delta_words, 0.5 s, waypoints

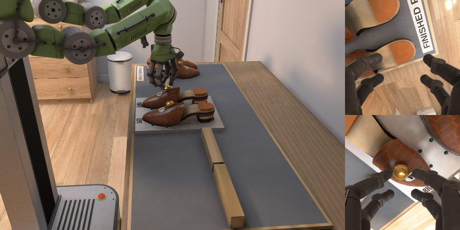R -30 459 1086, 0 100 0, -65 0 -76, 29, tips 18 -23 147, 18 22 147, -18 21 146, -18 -22 146. L -88 438 1496, 0 100 0, -95 0 30, 61, tips 19 38 146, 18 -38 146, -18 -39 147, -18 38 147. Base. Camera 565, 0 48 88, 100 -1 0

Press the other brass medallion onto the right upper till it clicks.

R right 3 up 26 near 28 cw 4 open 30t500485500i500515500m500517500r500483500 L right 0 close 1t500500500i500500500m500500500r500500500 B500500500
